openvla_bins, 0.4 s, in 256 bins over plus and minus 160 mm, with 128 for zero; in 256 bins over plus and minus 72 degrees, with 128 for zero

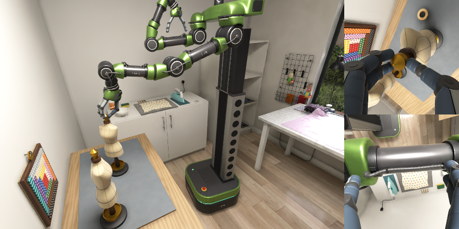R 35 -653 1296, 5 90 43, -96 17 -24, 126, tips 0 -75 146, 12 74 147, -12 74 147. L -345 4 888, -35 92 16, 63 10 77, 17, tips 0 15 144, 12 -20 147, -12 -18 148. Base. Camera 1599, -5 -90 -43

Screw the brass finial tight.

128 128 128 128 128 128 255 128 128 128 128 128 128 128 128 128 128 130 126 116 207 158 6 128 128 128 128 128 128 128 128 128 128 128 128
